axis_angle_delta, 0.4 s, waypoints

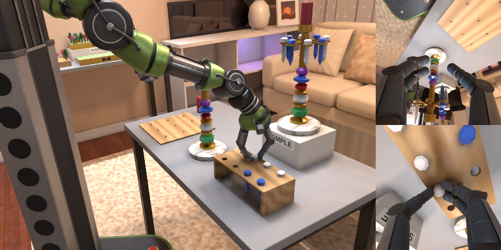R 542 -69 87, 2 0 -100, -100 -9 -2, 13, tips 0 -16 145, 12 14 146, -12 14 146. L 220 238 269, 31 -14 -94, 42 91 0, 31, tips 0 25 145, 12 -24 147, -12 -24 147. Base. Camera 379 -888 538, -3 92 -39, 100 1 -7

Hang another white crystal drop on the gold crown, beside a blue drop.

right position: -1.7 1.4 15.1; rotation: -0.03 -0.17 0.98 1.2; gripper: 0.0; thumb: 0.0 1.0 -0.3; index: 0.0 -0.9 -0.3; middle: 0.0 -0.7 -0.3
left gripper: 3.1; thumb: 0.0 -0.1 0.0; index: 0.0 0.0 0.0; middle: 0.0 0.0 0.0
